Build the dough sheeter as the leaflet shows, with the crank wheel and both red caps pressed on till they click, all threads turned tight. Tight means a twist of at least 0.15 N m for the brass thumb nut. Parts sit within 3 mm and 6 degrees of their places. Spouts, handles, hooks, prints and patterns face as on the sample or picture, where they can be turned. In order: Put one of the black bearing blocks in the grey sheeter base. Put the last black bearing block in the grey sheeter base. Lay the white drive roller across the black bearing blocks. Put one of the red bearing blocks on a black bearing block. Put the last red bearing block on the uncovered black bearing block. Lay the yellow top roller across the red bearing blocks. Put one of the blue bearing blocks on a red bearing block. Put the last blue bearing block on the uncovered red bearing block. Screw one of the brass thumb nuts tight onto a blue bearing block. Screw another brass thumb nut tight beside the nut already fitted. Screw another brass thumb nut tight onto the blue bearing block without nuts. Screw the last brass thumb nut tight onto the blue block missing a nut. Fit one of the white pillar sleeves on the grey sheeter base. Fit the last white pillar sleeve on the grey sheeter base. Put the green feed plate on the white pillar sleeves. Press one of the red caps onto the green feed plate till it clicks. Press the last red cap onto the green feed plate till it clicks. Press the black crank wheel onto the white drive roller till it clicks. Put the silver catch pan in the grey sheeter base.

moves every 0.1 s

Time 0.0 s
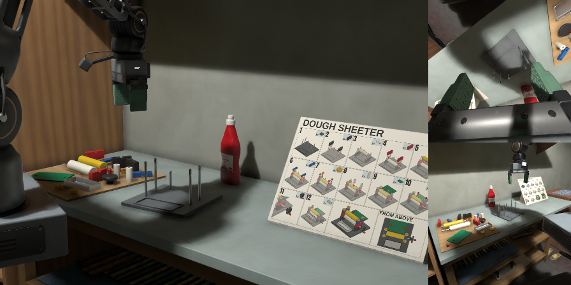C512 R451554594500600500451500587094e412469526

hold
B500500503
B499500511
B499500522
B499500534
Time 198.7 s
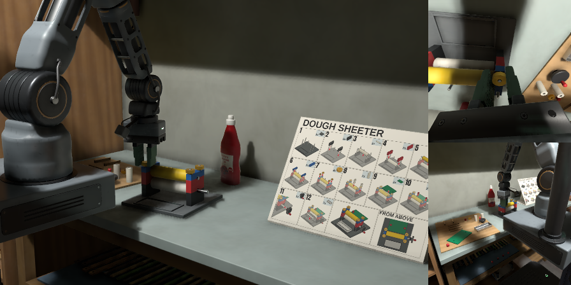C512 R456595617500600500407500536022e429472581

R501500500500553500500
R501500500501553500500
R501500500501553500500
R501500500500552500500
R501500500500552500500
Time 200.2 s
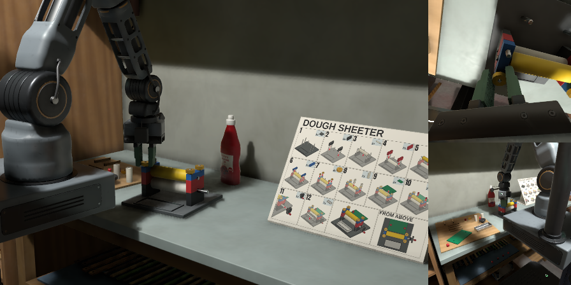C512 R456595617501600500598500481022e429472581

R501500500500531500500
R501500500500511500500
hold
hold
R501500500500500500510
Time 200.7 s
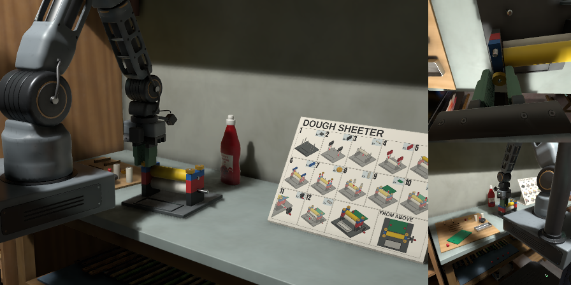C512 R456595617501600500589500455022e429472581

R501500500500500500508
hold
hold
R500500500500487500500
R500500500500466500500
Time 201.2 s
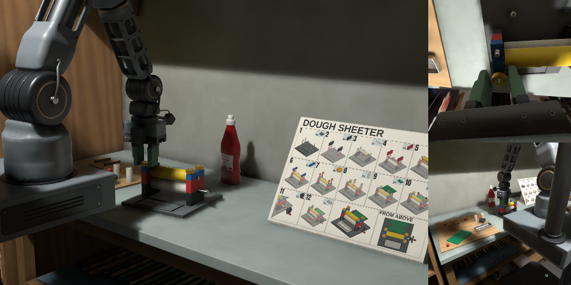C512 R457595617501600500595500468030e430472581

R500500500500452500500
R500500500500448500500
R500500500500448500500
R500500500500447500500
R500500500500447500500
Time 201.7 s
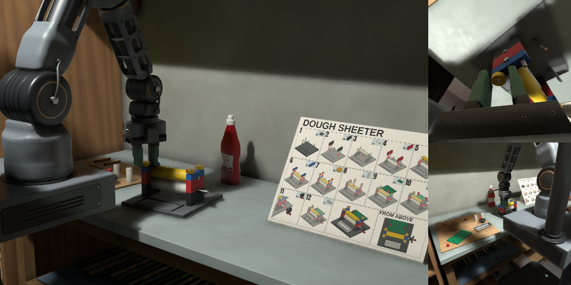C512 R457595617501600500580499560030e430472581

R500500500500447500500
R500500500500447500500
R500500500500447500500
R500499500500447500500
R500499500500447500500
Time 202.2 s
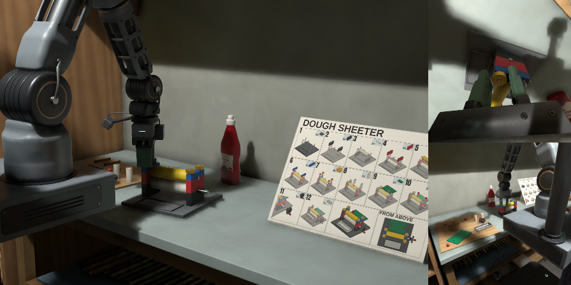C512 R457595617500600501493499600030e430472581

R500500500500447500500
R500500500500448500500
R500500500500448500500
R500500500500447499500
R500500500500447499500
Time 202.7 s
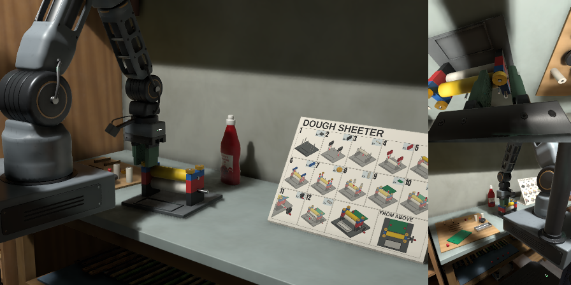C512 R457595617501600501413500549030e429472581

R500500500500447500500
R500500500500447500500
R500500500500447500500
R500500500499447500500
R500500500500447499500
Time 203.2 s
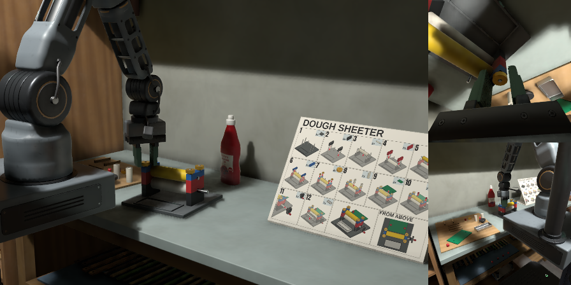C512 R457595617500600500411500454030e430472581

R500500500500447500500
R500500500500447500500
R500500500500448500500
R500500499500448500500
R500500500500447499500
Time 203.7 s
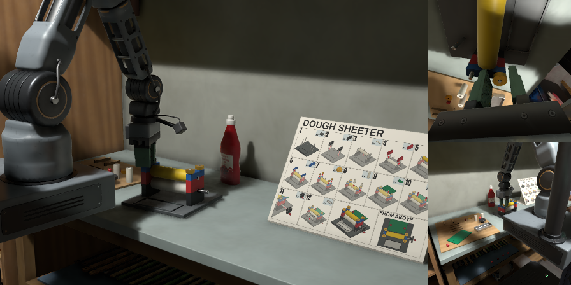C512 R457595617500600500490500401030e430472581

R500500500500447499500
R500500500500447500500
R500500500500447500500
R500500500500459500500
R500500500500480500500
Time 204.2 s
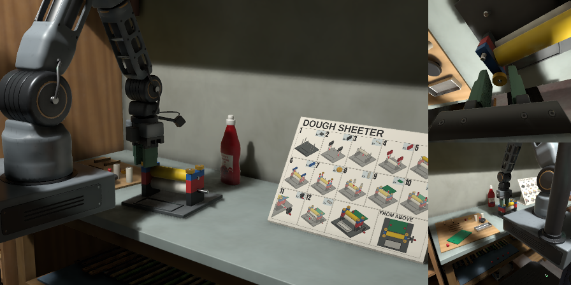C512 R456595617501600500569500427030e429472581

hold
hold
R500500499500500500485
hold
R500499500
hold
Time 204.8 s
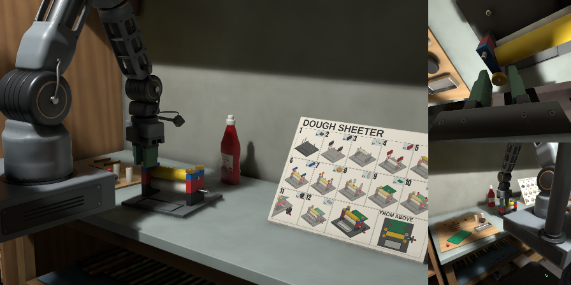C512 R457595617501600501570500429026e429472581

hold
hold
R500500500500512500500
R500500500500532500493
R500500500500546500504
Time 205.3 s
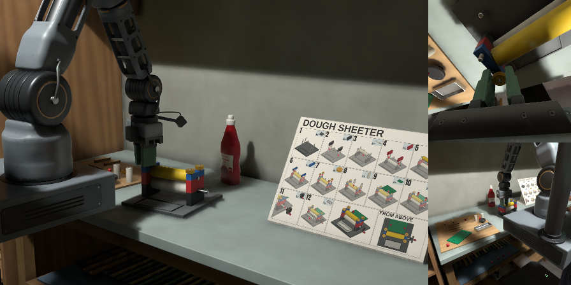C512 R456595617501600500553500415020e429472581

R500500500500550500500
R500500500500551500500
R500500500500551500500
R500500500500550500500
R500500500500551500500
